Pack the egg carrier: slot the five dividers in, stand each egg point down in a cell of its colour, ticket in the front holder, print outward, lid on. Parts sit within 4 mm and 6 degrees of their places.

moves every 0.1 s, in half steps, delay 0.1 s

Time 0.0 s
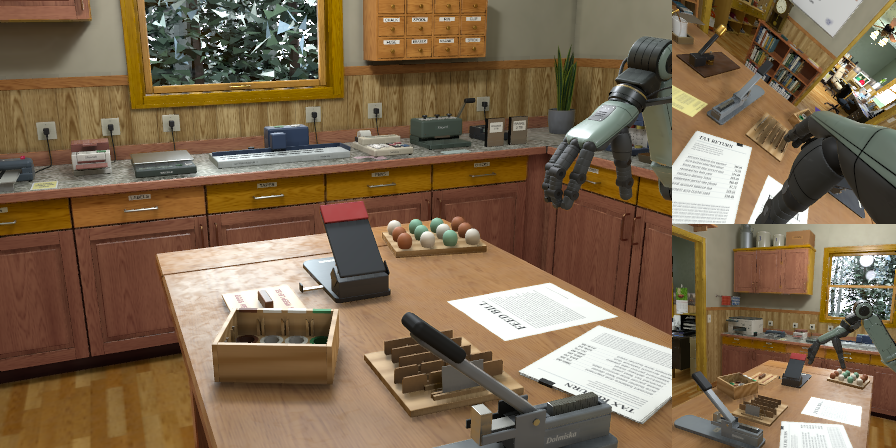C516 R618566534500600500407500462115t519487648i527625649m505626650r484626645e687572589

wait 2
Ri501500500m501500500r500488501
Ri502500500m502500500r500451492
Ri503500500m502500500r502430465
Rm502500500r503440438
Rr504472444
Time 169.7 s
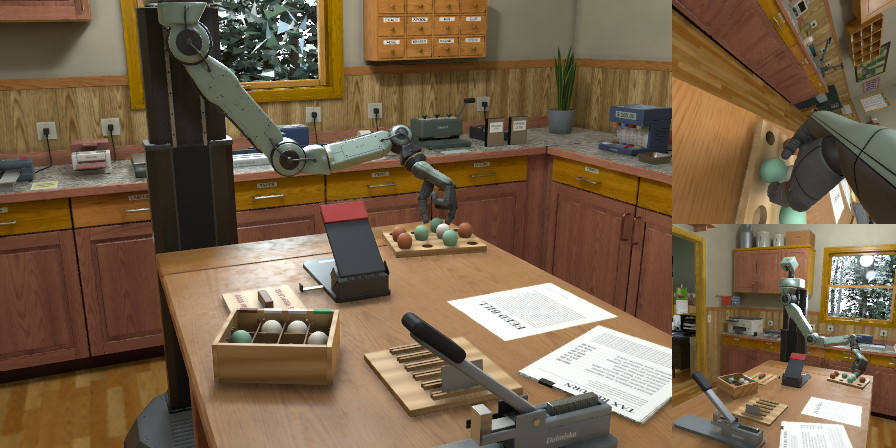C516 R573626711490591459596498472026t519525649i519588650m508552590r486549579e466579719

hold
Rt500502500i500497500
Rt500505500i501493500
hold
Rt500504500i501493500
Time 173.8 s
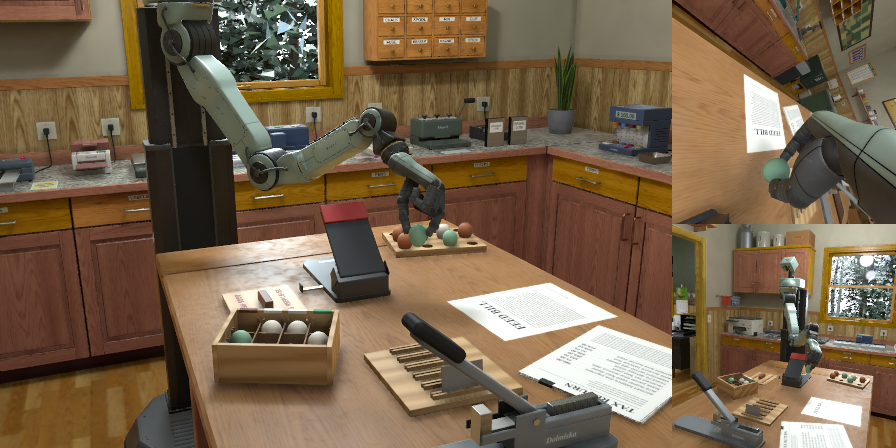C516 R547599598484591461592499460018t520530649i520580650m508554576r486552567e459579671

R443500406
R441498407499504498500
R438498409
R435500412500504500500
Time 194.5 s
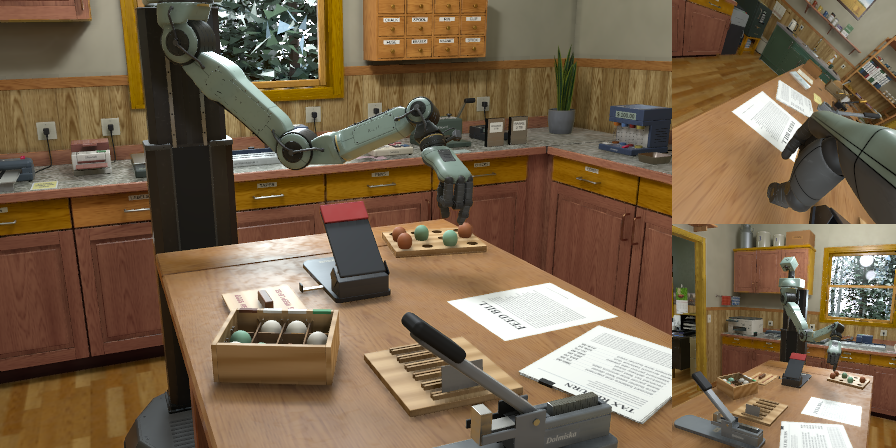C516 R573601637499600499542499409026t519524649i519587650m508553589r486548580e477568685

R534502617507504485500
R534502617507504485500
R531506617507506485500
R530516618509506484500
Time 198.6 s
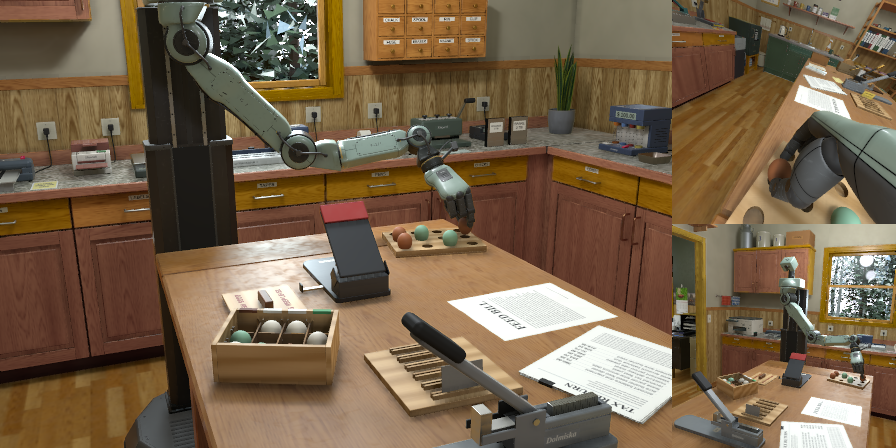C516 R591620697529595510531500405017t519531648i521581650m509553577r486550569e475573711

R495410493501508497500
R491400487503512493500
R482400471502516492500
R473408453502516492500
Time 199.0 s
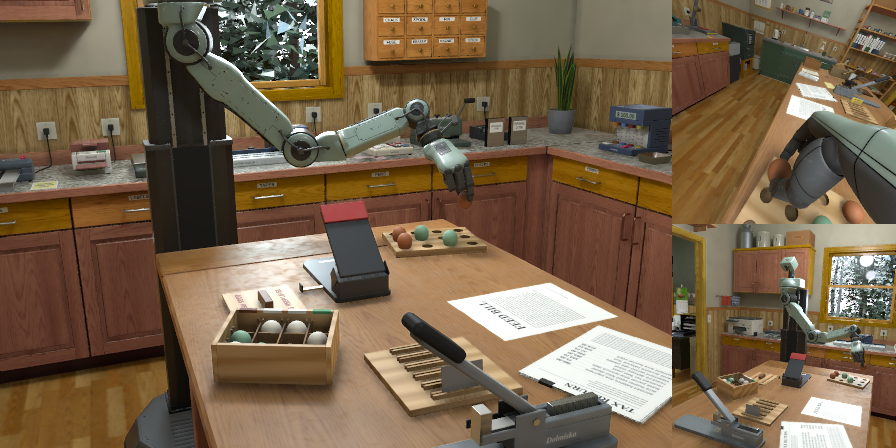C516 R589600695533594509527500404017t519531648i521581650m508554576r486551568e476571711

R465422434503516493500
R459438422503516493500
R452456412502516492500
R448472407502516492500
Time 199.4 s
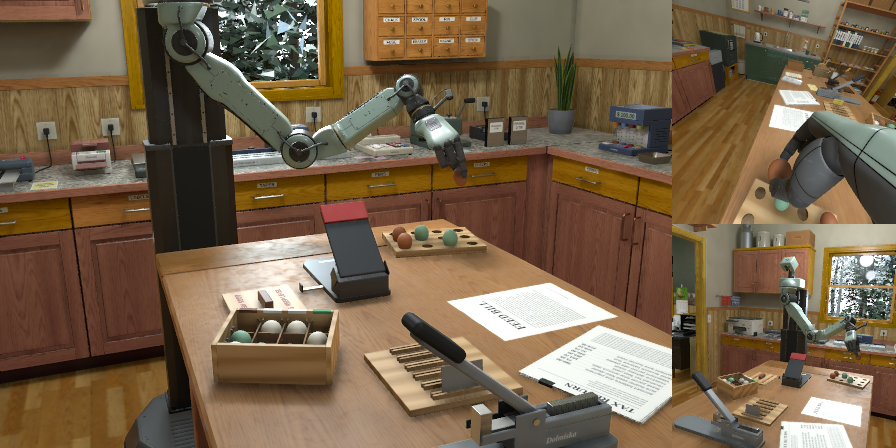C516 R582583682539592507515501401017t519531648i521581650m508554576r486551568e476572706

R447486405500516493500
R447492405500516493500
R447498405500518493500
R446500404500518493500
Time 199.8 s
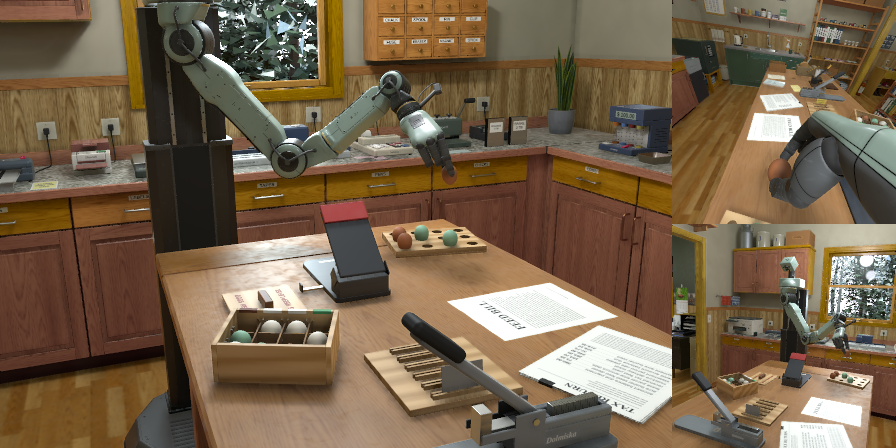C516 R571579662546589503503501400017t519531648i521581650m508554576r486551568e469577698

R447500405499516491500
R447502405499516491500
R447502405499516491500
R447500405499516491500
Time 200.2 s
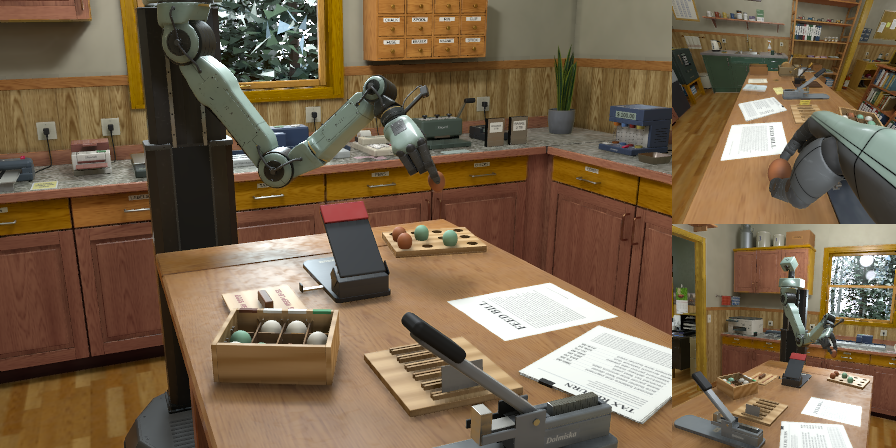C516 R560579640551586497491502400017t519531648i521581650m508554576r486551568e462582690

R447500405497516492500
R446502406498516494500
R448500407499518491500
R447500405499518491500t503518496m500500499r500501500
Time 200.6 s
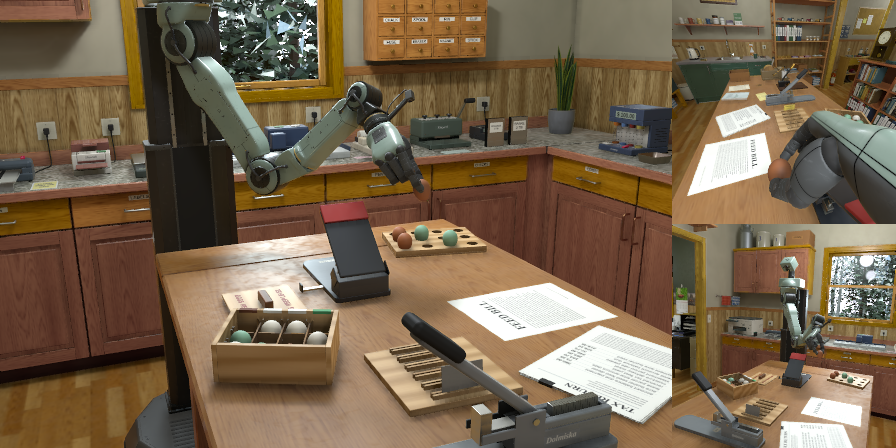C516 R548579619556582490479502402017t519531648i521581650m508554576r486551568e456584682

R447502405497516492500
R447502408495516493500
R447500408495516493500
R448500407497516492500
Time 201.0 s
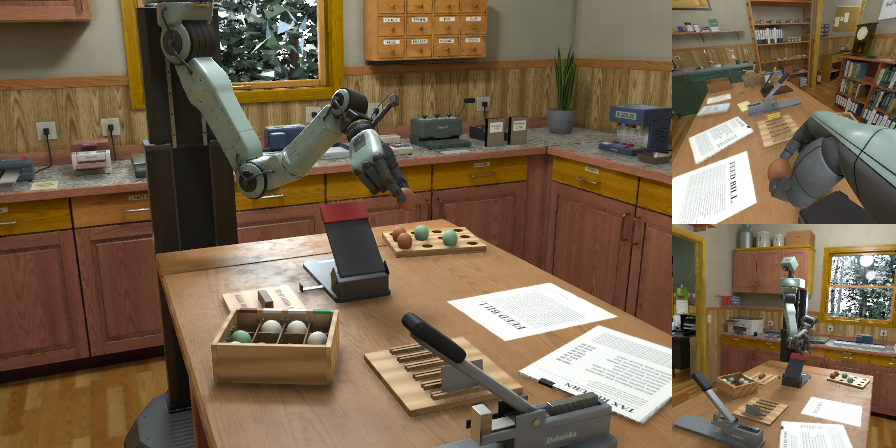C516 R537579598559579482467502405017t520531649i521581650m509554576r486552567e450585675

R448500407496518491500
R447500405494518492500
R447500405495516493500
R448500407495516493500
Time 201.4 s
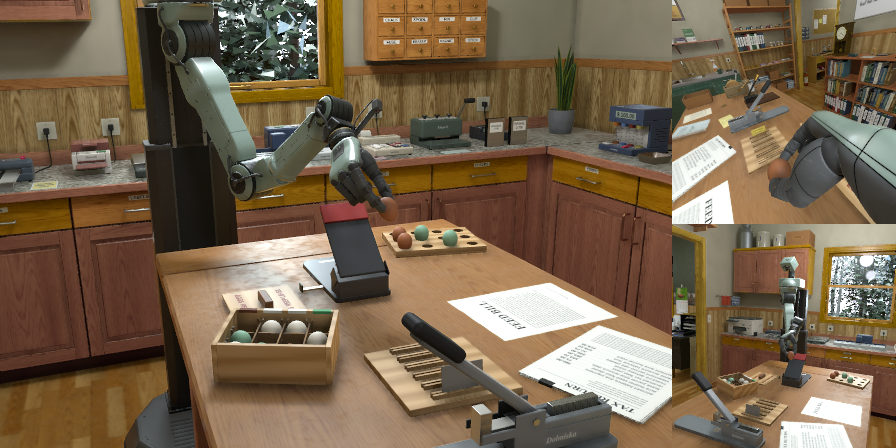C516 R526579576561574472456503410017t520531649i521581650m509554575r486552568e446585668

R448502407494516492500
R448500407494518492500
R448502407495518493500
R449504409495516493500
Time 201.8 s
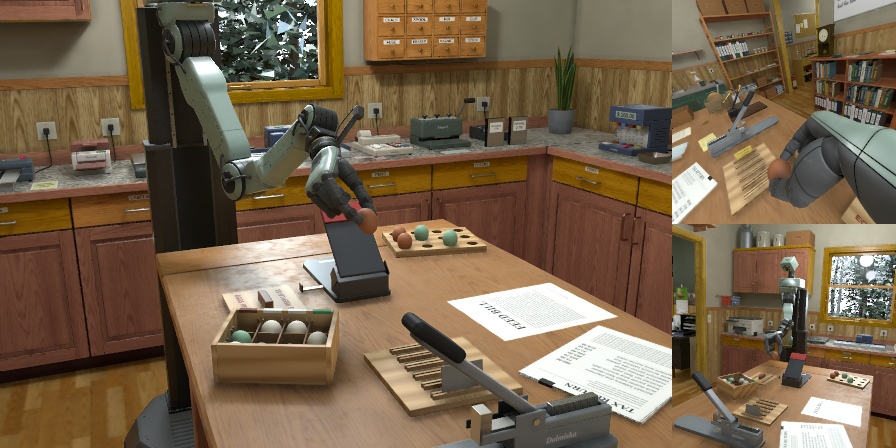C516 R514579555561570463446503416017t520531649i521581650m509554575r486552568e443583660

R449508409494516492500
R449516409493516493500
R452526409493516493500
R454538415494518495500
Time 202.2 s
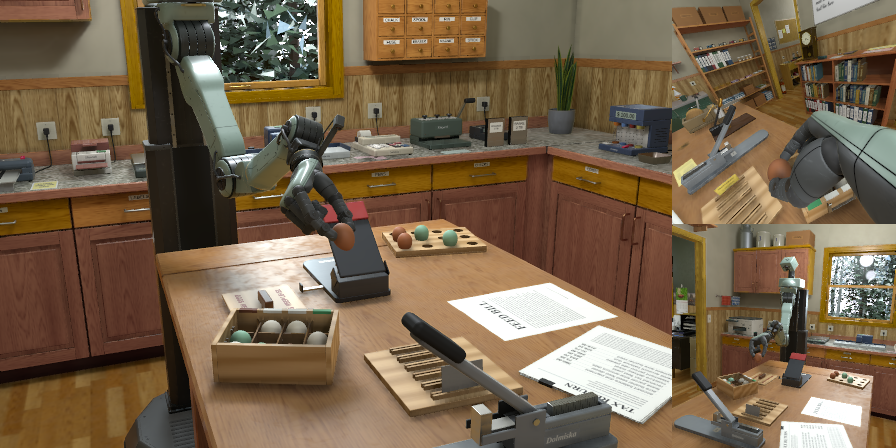C516 R503581534560565453437503423017t520531649i521581650m509554575r486552568e441579652

R457554423494518495500
R464572433494516495500
R474584452493516493500
R484590470494516495500
